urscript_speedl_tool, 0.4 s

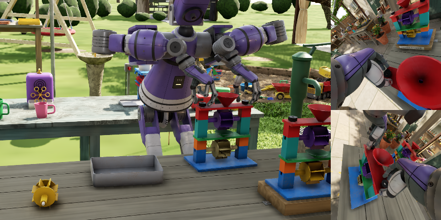R 154 413 1718, 1 100 0, 92 -1 -39, 38, tips 15 20 124, 24 73 125, 6 73 125, -10 40 62. L 323 414 1777, 0 100 -1, -93 0 37, 38, tips 15 -21 124, 24 -73 125, 7 -73 125, -10 -41 61. Base. Camera 665, 1 25 97, 100 -4 0

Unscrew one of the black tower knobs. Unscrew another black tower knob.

speedl(in_tool([-0.001, 0.000, 0.000, 0.01, -0.01, 0.51]), a=5) # right
rq_move(152) # right
set_thumb([0.000, 0.000, 0.000]) # right
set_index([0.000, 0.000, 0.000]) # right
set_middle([0.000, 0.000, 0.000]) # right
set_ring([0.000, 0.000, 0.006]) # right
speedl(in_tool([0.000, 0.000, 0.000, 0.00, 0.00, 0.51]), a=5) # left
rq_move(153) # left
set_thumb([0.000, 0.000, 0.000]) # left
set_index([-0.002, 0.000, 0.000]) # left
set_middle([0.000, 0.000, 0.000]) # left
set_ring([0.000, 0.001, 0.007]) # left
set_base([0.000, 0.000, 0.000])
